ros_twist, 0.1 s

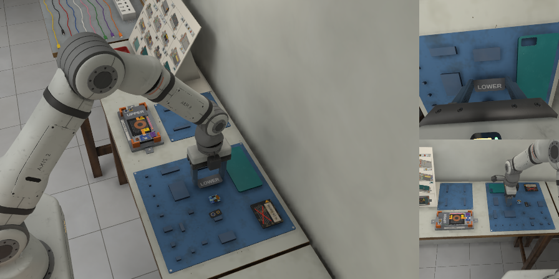R 576 133 22, -1 0 -100, 100 3 -1, 71. Camera 291 -598 965, 26 66 -71, 94 -35 2

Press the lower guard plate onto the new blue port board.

twist: {linear: {x: -0.078, y: 0.126, z: 0.095}, angular: {x: 0.00, y: 0.00, z: 0.00}}
gripper: {position: 0.065}
